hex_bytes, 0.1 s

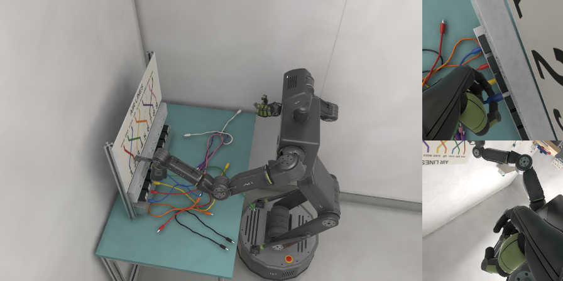R 230 1429 1452, -18 -98 -8, -47 15 -87, 17, tips 17 24 107, 17 69 108, 6 44 74, -10 40 66, -21 39 59. L -302 1579 1140, -19 62 76, 11 -76 64, 1, tips 17 -35 107, 18 -58 109, 7 -45 62, -10 -43 56, -22 -42 51. Base. Camera 1746, -1 77 64, 100 2 0

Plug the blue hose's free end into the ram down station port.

800800800800800800D138008008008008008008008008008008008008008008007E98007F4800800800FEE80182E8287FA7DC829800800800800800800800800800800800800
